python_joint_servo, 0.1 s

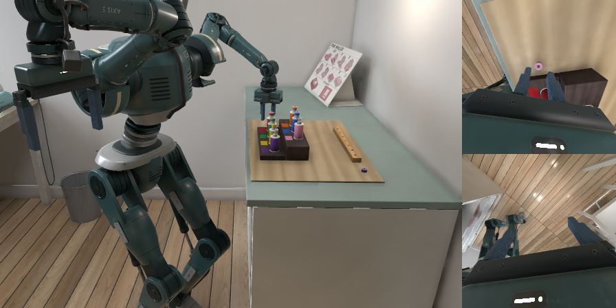R joints 122 -11 85 94 57 98 92, 340 -486 338, 0 0 -100, 0 -100 0, 110. L joints 59 129 -91 126 -89 58 -82, 152 519 56, 0 0 -100, 98 21 0, 32. Torso joints 375. Base. Camera 934 -822 568, -54 74 -40, 81 59 0
right.servo_j([2.128, -0.186, 1.476, 1.648, 1.003, 1.708, 1.613])
right.gripper.move(0.110)
left.servo_j([1.034, 2.244, -1.587, 2.192, -1.546, 1.019, -1.425])
left.gripper.move(0.032)
torso.move(0.375)
base.move(0.000, 0.000, 0.000)

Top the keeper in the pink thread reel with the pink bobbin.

left.servo_j([1.026, 2.222, -1.630, 2.175, -1.573, 0.976, -1.376])
